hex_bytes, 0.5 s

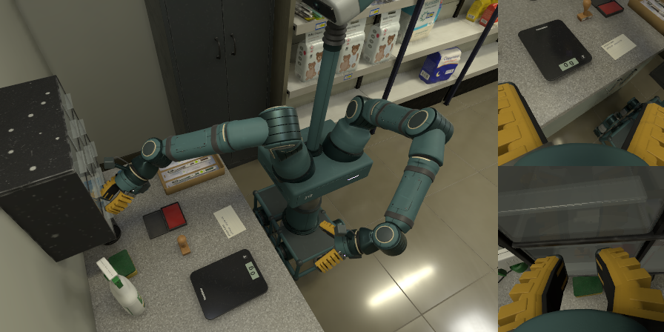R -391 750 531, -72 53 -45, -53 0 85, 31. L 194 858 449, -80 57 20, 24 0 97, 87. Camera 1990, 0 75 66, 100 0 0

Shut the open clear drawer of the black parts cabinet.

7847DD6B580C7FD7FA2E7800800800800800800000
